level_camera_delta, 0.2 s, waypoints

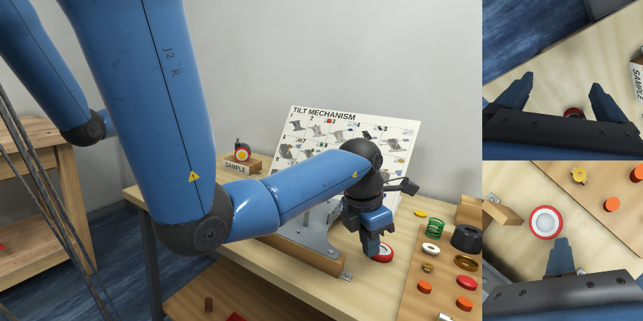R 288 365 468, 32 94 8, 22 0 -98, 0. L -225 309 935, 6 99 10, 97 -8 25, 94. Base. Camera 407, 1 34 94, 100 -2 0

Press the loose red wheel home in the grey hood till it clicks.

R513486524501488497540 L500500500 B500500500
